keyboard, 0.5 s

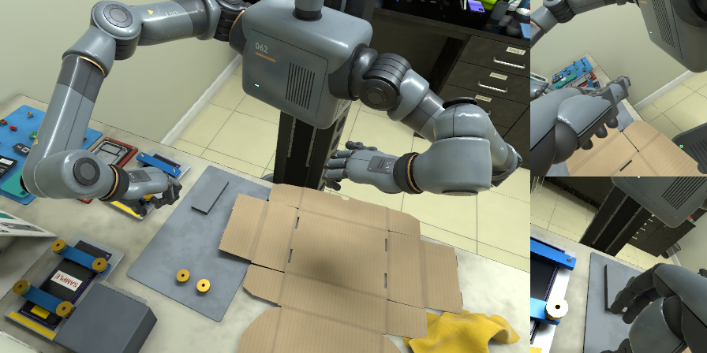R -206 603 413, 2 100 1, 76 -2 65, 42, tips 16 17 123, 26 76 124, 6 76 125, -13 40 67. L 211 513 412, 2 97 23, 88 9 -47, 0, tips 67 -95 79, 27 -81 105, 6 -85 111, -16 -79 106. Camera 1516, 4 77 64, 100 -5 0

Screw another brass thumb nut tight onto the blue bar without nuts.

R> d26 s44 k1 q54 l1 x1
